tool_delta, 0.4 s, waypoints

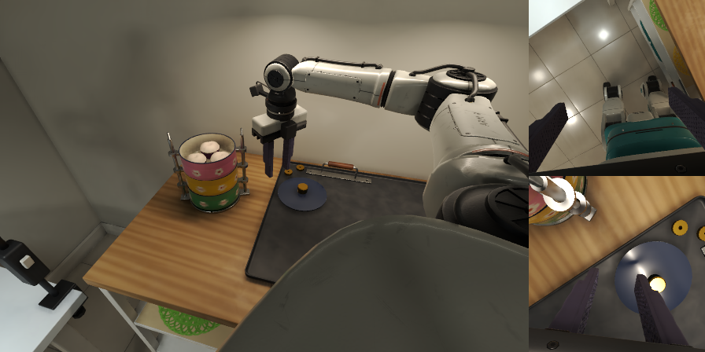R 36 423 553, 0 100 7, 84 -3 55, 46. L -250 81 20, 0 100 0, 61 0 79, 128. Base. Head -53 39. Camera 550, 0 63 77, 100 0 0

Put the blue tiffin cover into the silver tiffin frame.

R469577566499504557500 L500500500500500500500 B500500500
